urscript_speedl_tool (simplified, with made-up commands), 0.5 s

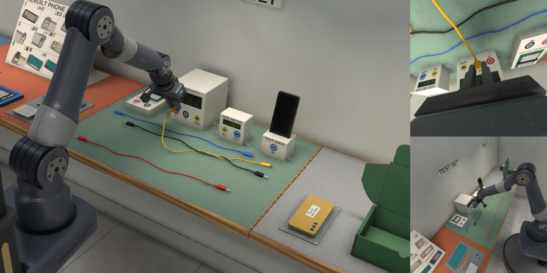R -46 813 1567, 26 86 43, -86 1 51, 16. Base. Camera 910, 4 51 86, 100 -7 0

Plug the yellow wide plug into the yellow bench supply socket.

speedl(in_tool([-0.003, -0.023, 0.012, 0.02, 0.00, 0.03]), a=5)
rq_move(255)
set_base([0.000, 0.000, 0.000])
